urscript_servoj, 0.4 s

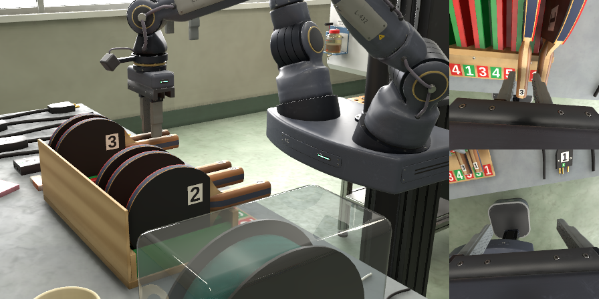R joints -18 7 -3 96 -19 82 19, 395 -206 289, 0 0 -100, 0 -100 0, 110. L joints -27 57 2 63 -21 71 41, 549 -39 124, 0 0 -100, 6 -100 0, 28. Torso joints 534. Camera 994 972 460, -49 -81 -33, -86 52 1
servoj([-0.3197, 0.1255, -0.0553, 1.6799, -0.3334, 1.4391, 0.3262]) # right
rq_move(0) # right
servoj([-0.4771, 0.9997, 0.0410, 1.1019, -0.3637, 1.2320, 0.7149]) # left
rq_move(189) # left
set_torso([0.534])

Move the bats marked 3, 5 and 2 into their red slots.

servoj([-0.3217, 0.1244, -0.0539, 1.6779, -0.3331, 1.4432, 0.3282]) # right
servoj([-0.4768, 0.9954, 0.0409, 1.1063, -0.3635, 1.2320, 0.7148]) # left
